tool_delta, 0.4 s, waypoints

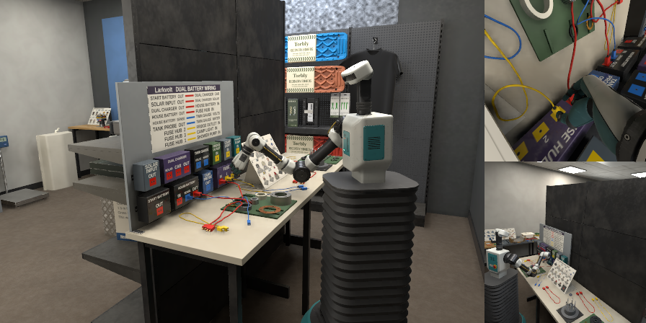R -45 493 1954, -39 71 58, -36 46 -81, 15, tips 15 26 124, 15 68 125, 6 44 74, -10 40 66, -21 39 60. Base. Camera 1453, 0 21 98, 100 2 0

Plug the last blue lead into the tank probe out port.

R544501455480541527500t500501500i500500500m500500500r500500500l500500500
